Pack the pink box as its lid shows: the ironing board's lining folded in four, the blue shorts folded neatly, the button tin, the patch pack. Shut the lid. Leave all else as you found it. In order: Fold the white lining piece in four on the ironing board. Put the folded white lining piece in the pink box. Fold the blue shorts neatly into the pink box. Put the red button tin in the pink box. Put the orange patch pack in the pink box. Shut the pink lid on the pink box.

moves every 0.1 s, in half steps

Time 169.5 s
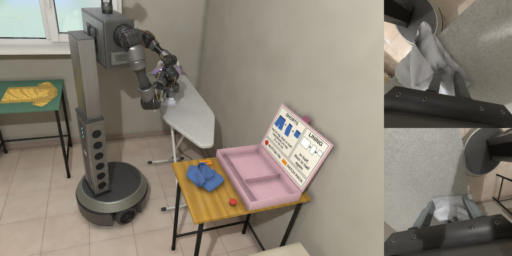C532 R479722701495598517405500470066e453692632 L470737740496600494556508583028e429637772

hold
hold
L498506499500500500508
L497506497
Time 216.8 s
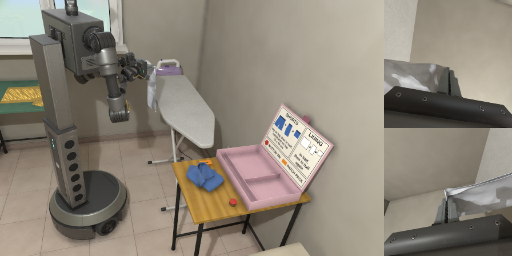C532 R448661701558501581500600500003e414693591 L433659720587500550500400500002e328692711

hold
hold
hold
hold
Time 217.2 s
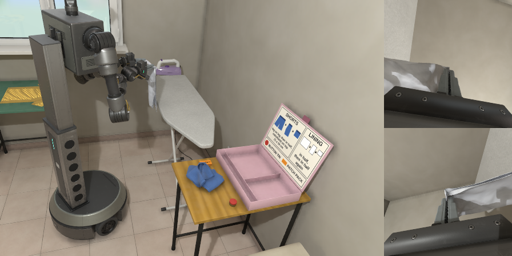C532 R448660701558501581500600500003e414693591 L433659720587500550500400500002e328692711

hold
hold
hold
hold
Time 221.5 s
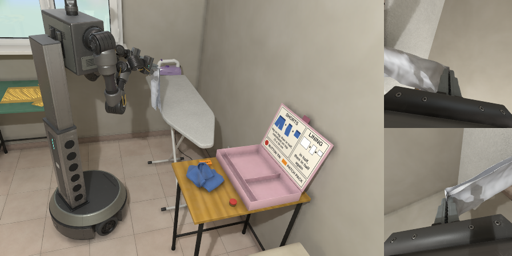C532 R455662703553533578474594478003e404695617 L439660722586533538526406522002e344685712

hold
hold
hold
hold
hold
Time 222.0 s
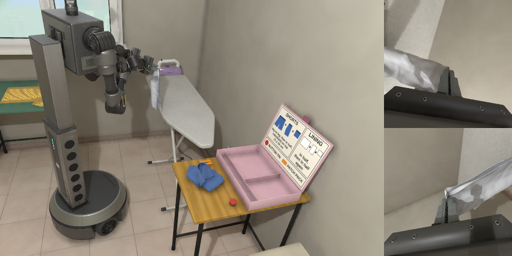C532 R455662703553533578474594478003e404695617 L439660722586533538526406522002e344685712

R488500512503500499500 L488496512e490506498
R477502522 L477496522501500498500e474514495
R470506528502500496500 L470494528504500495500e461518493
R471506531502500496500 L469496530e459518499
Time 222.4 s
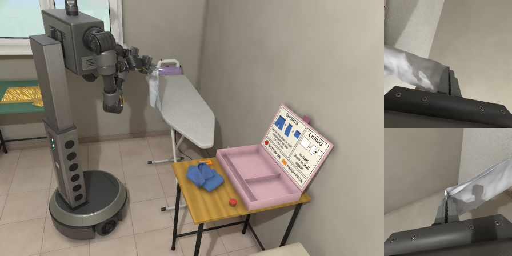C532 R451662707554532578475595479003e399695619 L435659726587532538525405520002e339687711

R478510529 L477502531e461510522
R486514531 L488510532
R491516533 L491512533
R491516533e515500505 L491512533
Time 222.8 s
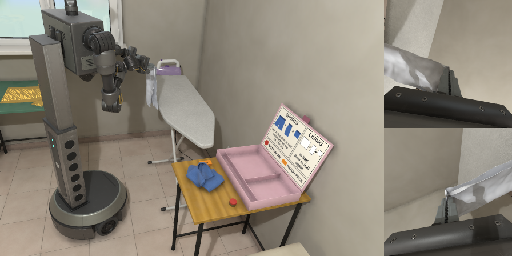C532 R447665713554531578476595480003e397695620 L431660733587530539524405520002e332689719

R489516534 L487512534
R488516532 L487512534
R488516532 L487512534
R489516530 L490512531
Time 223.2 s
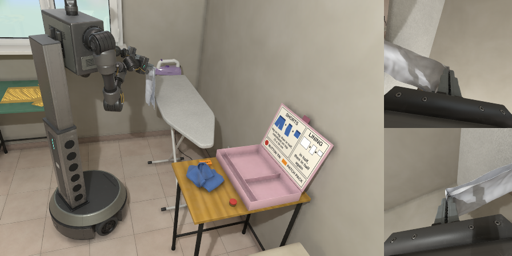C532 R445669721554531578476595480003e399694622 L429663740587531539524405520002e323686732

R495510520 L495508520
R501504507
R504500500 L503500499
R505500498 L505500498
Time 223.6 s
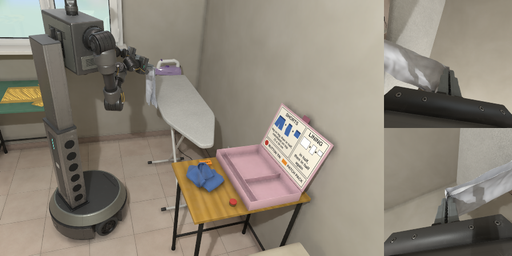C532 R445670723554531578476595479003e400694623 L429664743587531539524405520002e320685737

R504502500 L504502500
R505502502 L505502502
R517500506501502498500 L518500508501502498500
R529500509500506500500 L532500512501504498500
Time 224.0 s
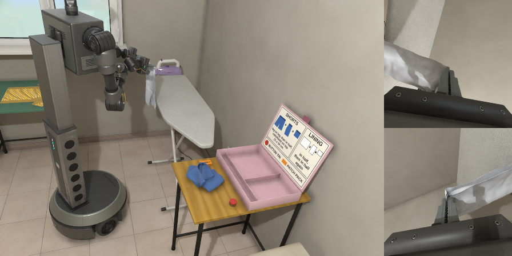C532 R446670724555530578476595480003e402694623 L431665743587530538524405519002e320684739

R535500509500508500500 L538500513500506500500
R535500509500506500500 L540500514499508502500e510470546
R535500509500506500500 L538500513499508502500e512472541
R535500509500506500500 L538500513500508500500
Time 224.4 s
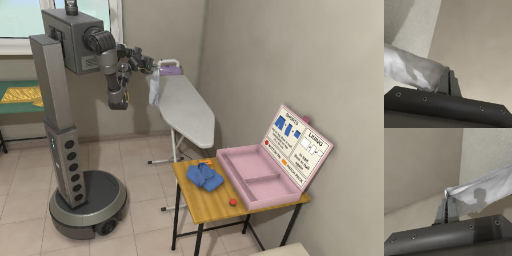C532 R454670726558530575475595481003e406693626 L439665746589530534525405518002e323679747

R532502508500508500500 L538500513500508500500
R530504507502508501500 L538504513500508500500
R530504507502508501500 L536504512500508500500
R530504507500508500500 L536504512500510500500
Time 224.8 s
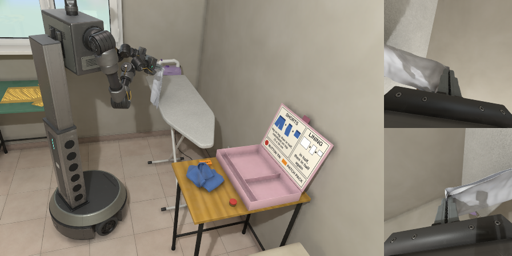C532 R461671728562530572474595483003e409692628 L447666749591530530526405517002e327675750

R527504508500508500500 L538502513500510500500
R527504508502508501500 L538504513501510503500
R529504509502510501500 L537504515502508501500
R528504506500508500500 L534504513500508500500
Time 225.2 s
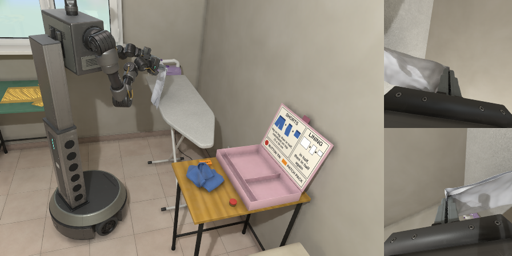C532 R467672730567529568473595486003e411691632 L455666752592530524528405514002e331672753

R516504503500506500500 L521502507
hold
hold
L498498499
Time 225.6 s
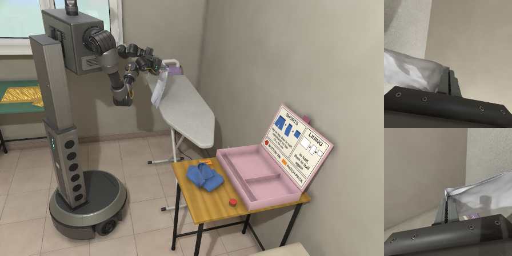C532 R469672730568530567472595486003e411690633 L458667753593530522528405514002e333671753

hold
hold
hold
hold
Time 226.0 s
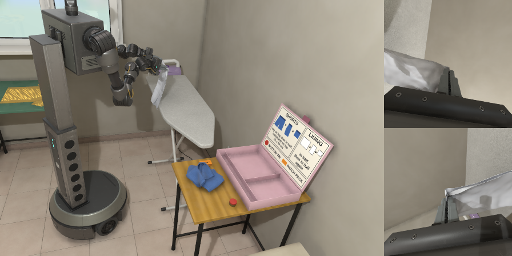C532 R469672730568530567472595486003e411690633 L458667753593530522528405514002e333671753

hold
hold
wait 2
R501500498 L501500498
R505500489 L503502488
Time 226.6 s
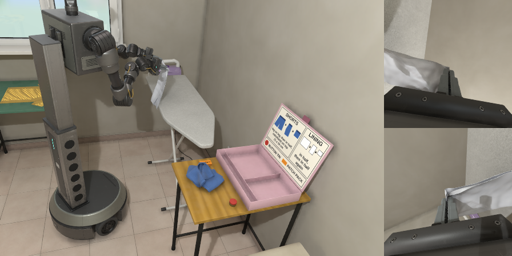C532 R469672730568529567472595486003e411690633 L458667753593530522528405514002e333671753

R508500477 L508504477
R511500470 L511504472502500501500
R512500468 L511506470
R511502470 L511506470
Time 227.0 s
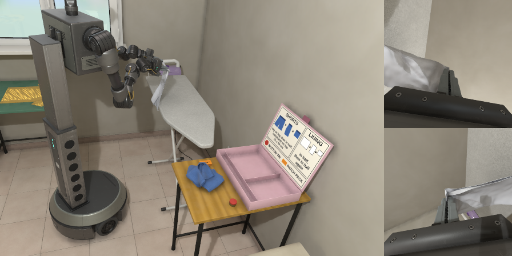C532 R471672725568530567472595486003e413691628 L460668747593530522528405513002e336672750

R511502472 L511506472
R511500472 L510506474
R511500472 L511506472
R511500472 L509506471
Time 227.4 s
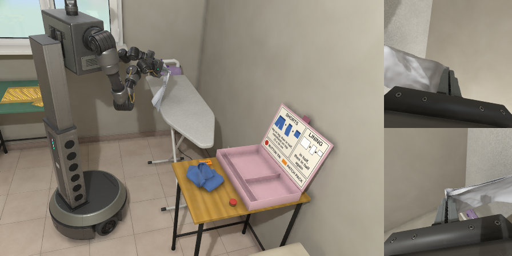C532 R473673719568530567472595486003e415692622 L463669741593530522528405513002e339673747

R511500472 L509504471
R511500472 L511504472
R511502472 L511506472
R511502472 L511506472
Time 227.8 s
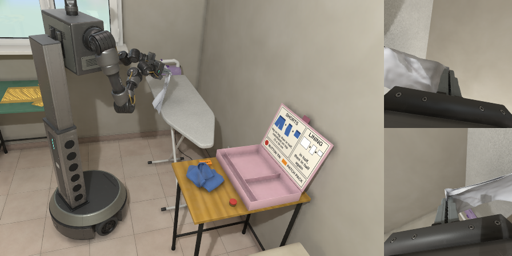C532 R475673713568530567472595486003e417693616 L465670736593530522528405513002e341674743

R510500474 L511504472
R506500483 L506502483
hold
R500500500
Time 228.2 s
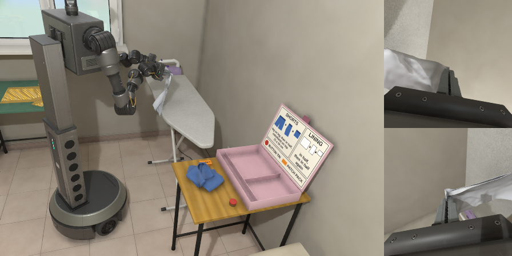C532 R477673709568529567472595487003e419693611 L466671731593530522528405513002e343674741

L499500502
hold
hold
hold
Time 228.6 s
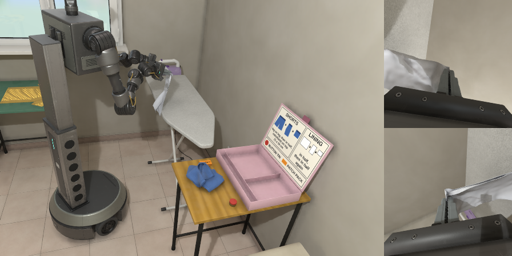C532 R477673709568530567472595486003e419693611 L466671732593530522528405513002e343674741

L501498498
hold
hold
hold
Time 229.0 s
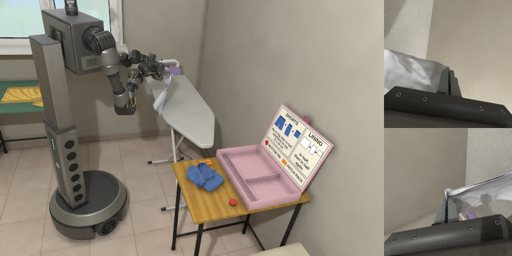C532 R477673709568530567472595486003e419693611 L466671732593530522528405513002e344674741

hold
R502502510502500496500 L504498511502502496500
R503504521503502493500 L505496522503502493500
R505504528503502493500 L506496529503502493500
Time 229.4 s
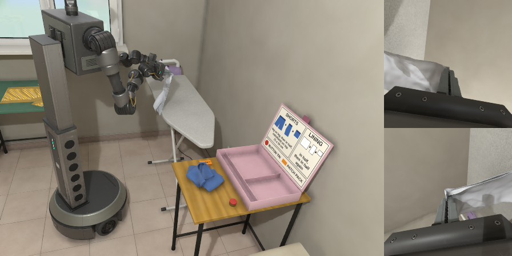C532 R478673712570526567475596488003e419693612 L467670734594527521525404511002e343674742

R505504528503502493500 L506496531503502493500
R504504526504502491500 L508494530504502491500
R504504526504502491500 L507494527504504491500
R504504524506502492500 L508494526504502491500
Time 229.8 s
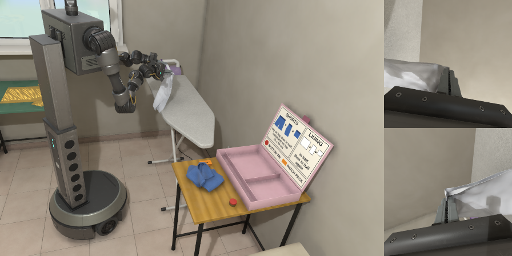C532 R479674717572520566481598491003e418692616 L469669740596521520519402508002e342673745

R504504524506502492500 L506496525504502491500
R502504514 L503498517
L501498507
hold
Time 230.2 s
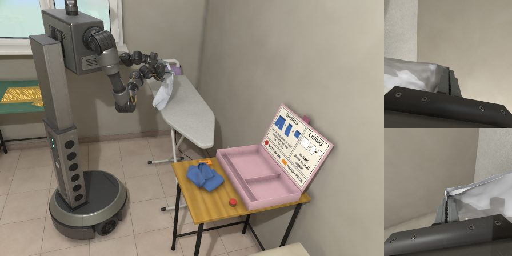C532 R479675720573517566484598493003e418692618 L470669743597517520516402507002e341672746

hold
hold
R500500500
Re506506505 L499498502e502504505
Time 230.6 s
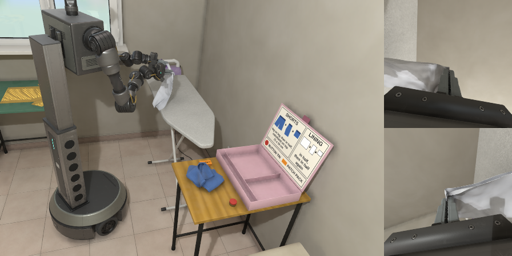C532 R479675720573517566484598493003e418692618 L470669743596517520516402507002e341672746

R500498500e507514510 Le503510508
Re503520512 Le504516506
Re501526516 Le506520507
Re502530519 Le507524508
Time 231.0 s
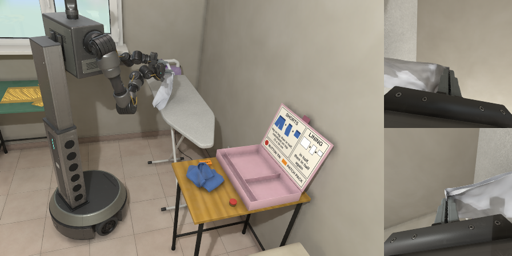C532 R479675720573517566484598493003e419696620 L470669743596518520517402507002e342675748

Re503534523 Le508526510
Re501534527 Le511528509
Re502536529 Le510528511
Re500534529 Le511526509
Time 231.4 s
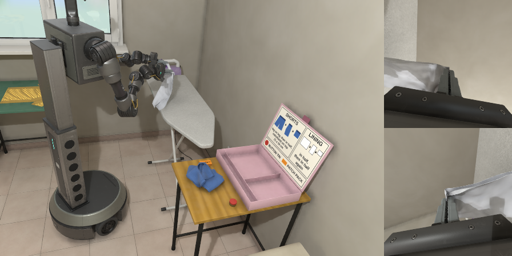C532 R479675720573517566484598493003e419704625 L470669743596518520516402507002e344681750

Re500530529 Le509524509
Re498526528 Le510522507
R500500500e497522525 L500500500e508520506
Re500518520 L500500500e506514505
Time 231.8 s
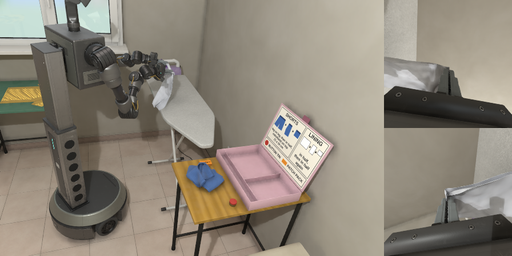C532 R479675720573517566484598493003e419710630 L470669743596517520516402507002e346686751

R500500500 Le503510503
hold
hold
hold
R510520502500502500500 L513520506501500498500
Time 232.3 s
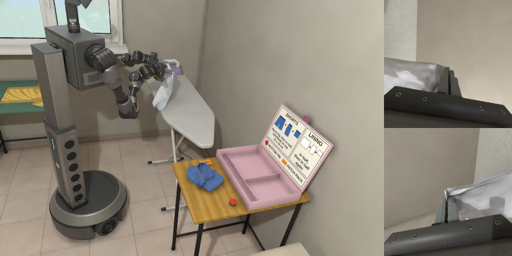C532 R479675720573517566484598493003e419711632 L470669743597517520516402507002e347687752

R524536506499502497500 L526536510
R532544508500502496500 L532544512502500496500
R532544508501502498500 L531542510
R529542509501504498500 L529542509
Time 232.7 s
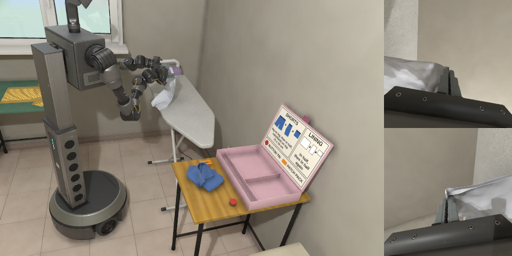C532 R485683722575515565485599494003e423712626 L476677745597516519515401506002e349688749

R527540508 L528540511501500498500
R529542509502502496500 L529540513502500496500
R530542507 L530540511
R530542507500502500500 L529540509
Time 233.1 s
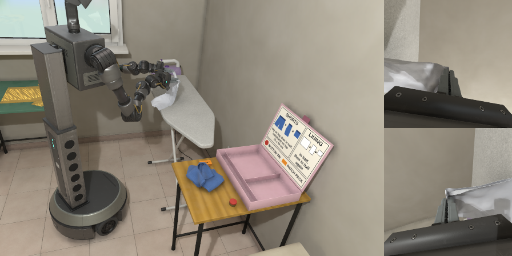C532 R491692724576513563487599495003e426711624 L482686747597514519513401505002e352688745

R526538505 L525538507
R524538506499500502500 L520538509501498503500
R522538505 L520538509
R524538506499500502500 L520538509499500502500
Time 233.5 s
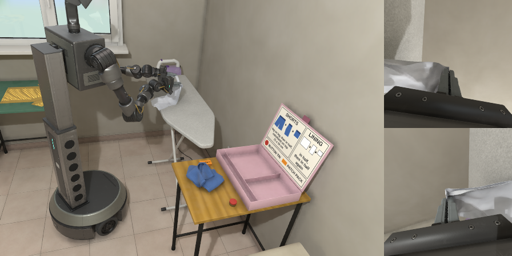C532 R496700725576514563486599494003e427711623 L488694749597515520514401505002e357687742

R524538506 L521538507498500504500
R524540506498500504500 L523538508
R522536505 L521534507
R514522502 L511522505
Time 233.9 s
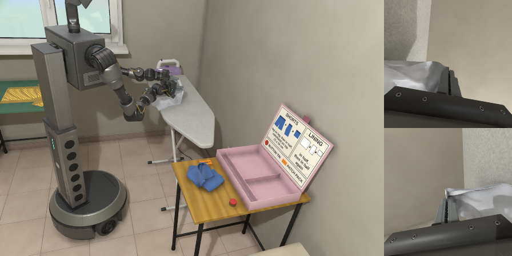C532 R501708727576516563484599494003e429710624 L492702751597516519516401506002e362685738

L504506502
hold
R498498499
hold
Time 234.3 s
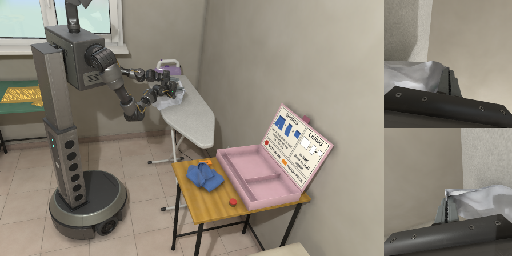C532 R502709727576516563484599494003e429710624 L493703751597516519516401506002e363685737

R489504495 L486504496
R472508489500502500500 L469510490499500502500
R460510486 L457512487500502500500
R456508485500502500500 L455512484
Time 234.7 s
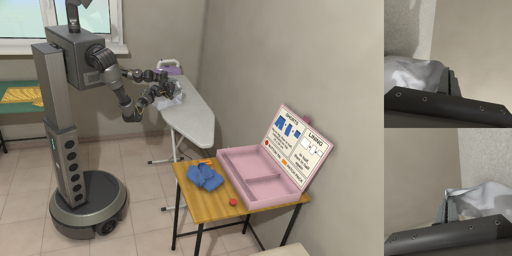C532 R497710725576517562484598494003e426712622 L488705749597517519516402506002e357689739

R459508484502502501500 L455514484
R463512485 L457514483500502500500
R463512485499502502500 L459514484501502503500
R458512485498500505500 L456516485499500506500
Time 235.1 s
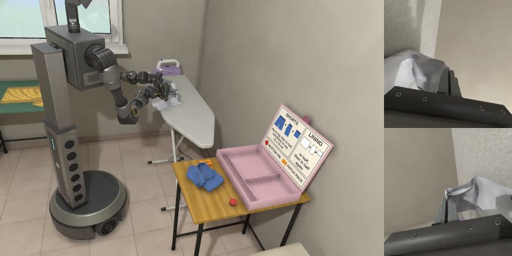C532 R488713722577517562483598494003e419714620 L479707746597518518517402505002e348694741

R458512485499500506500 L455518484499498506500
R461512484499498506500 L455518484498498505500
R461514484497498507500 L455518482497498507500
R461514484497498507500 L457518483499498508500
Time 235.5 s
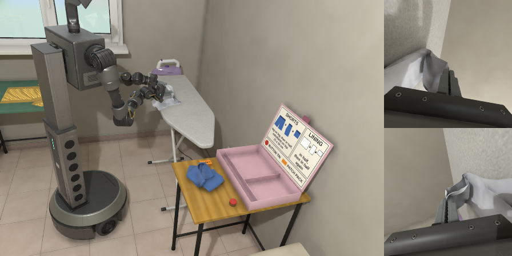C532 R480715719575522562478597493003e414716616 L469711742595523519522403507002e339699741

R462516487499500508500 L460518486499500508500
R466514489499500508500 L464520488497500507500
R466514489497500507500 L468520488497500507500
R468514488497500507500 L468522488499500508500
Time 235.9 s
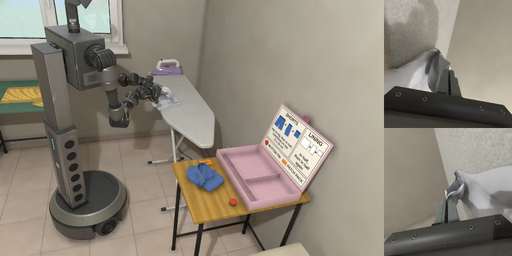C532 R472718717573527562472596491003e408717614 L461715739594529519527404509002e333701742

R469516486497500507500 L468522488499500508500
R468514488499500508500 L468520488497500507500
R476512491 L477516492
hold
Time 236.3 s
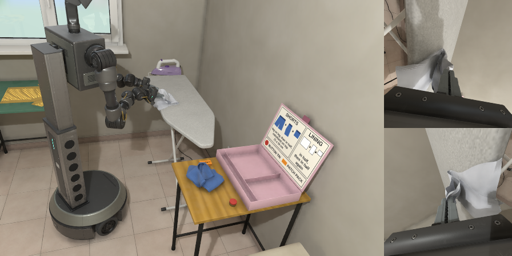C532 R466721714572532562467594490003e403718612 L454720737592533518532406511002e328703742

hold
hold
hold
L498498499
